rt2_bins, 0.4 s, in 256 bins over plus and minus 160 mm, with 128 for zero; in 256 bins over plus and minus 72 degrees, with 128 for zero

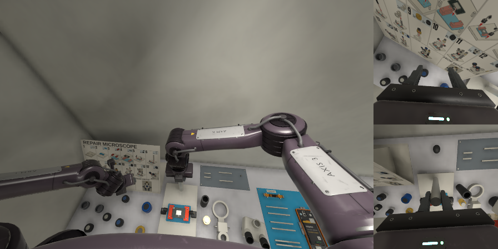R 373 60 191, 2 0 -100, 4 -100 0, 25. L 340 323 154, 31 15 -94, 42 -91 0, 66. Base. Head 5 48. Camera 134 10 837, 67 6 -74, 9 -100 0

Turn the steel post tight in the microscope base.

0 128 128 128 128 128 40 209 128 128 128 128 128 128 102 128 128 128 128 128
